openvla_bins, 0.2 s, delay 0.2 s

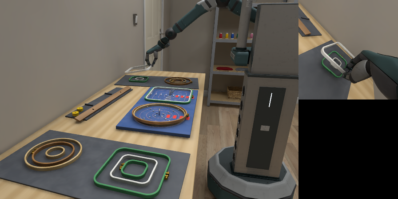R 14 -234 1515, -5 93 36, -98 -11 15, 0, tips 15 40 124, 21 55 126, 4 55 125. Base. Camera 400, 0 -94 -34

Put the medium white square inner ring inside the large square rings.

138 129 124 128 128 128 0 128 128 128 128 128 128 128 128 128 128 128 128
